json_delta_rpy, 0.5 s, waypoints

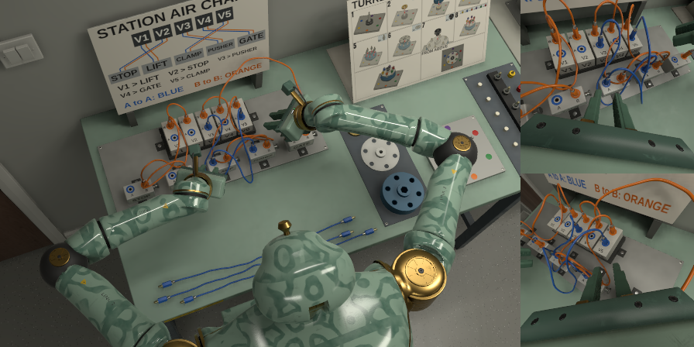R 598 -152 117, 49 43 -76, 66 -75 0, 22. L 533 39 94, 54 -35 -76, -54 -84 0, 22. Base. Camera -51 175 1461, 36 -17 -92, -36 -93 3

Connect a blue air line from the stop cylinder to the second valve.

{"right": {"position": {"x": -96.4, "y": -51.8, "z": 9.2}, "rotation": {"roll": -19.0, "pitch": 20.1, "yaw": 11.2}}, "left": {"position": {"x": -77.3, "y": 52.1, "z": -2.7}, "rotation": {"roll": 16.1, "pitch": 22.0, "yaw": -14.5}}, "base": {"forward": 0.2, "left": 0.2, "turn_left": 0.0}}
